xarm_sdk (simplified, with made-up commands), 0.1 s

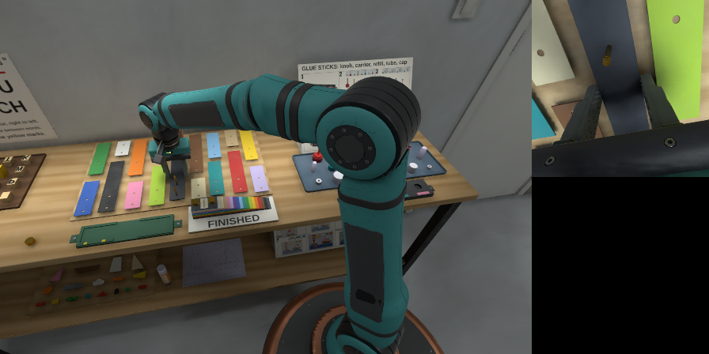R 607 424 807, 0 0 -100, 8 100 0, 43. Camera -89 344 1448, 67 -21 -71, -27 -96 2
arm.set_servo_cartesian([607.2, 424.2, 806.8, -179.8, 0.1, 175.5])
arm.set_gripper_position(335)

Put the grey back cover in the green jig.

arm.set_servo_cartesian([604.2, 426.4, 817.1, -179.8, 0.0, 174.0])
arm.set_gripper_position(297)
